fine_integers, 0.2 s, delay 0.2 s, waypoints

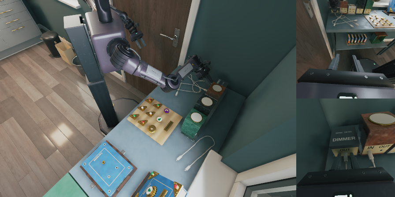R 681 -304 48, 41 -71 -57, -87 -50 0, 27. L 331 227 110, 28 -77 -57, -94 -34 0, 40. Base. Camera -18 -829 835, 21 56 -80, 94 -35 0
68148,-30350,4808,21064,-12198,11076,2661,33054,22691,10984,19594,-13768,10228,3959,0,0,0

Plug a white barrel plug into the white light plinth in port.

67432,-29086,7182,21019,-12032,11110,2662,33048,22683,10993,19598,-13775,10226,3959,13,-14,-2
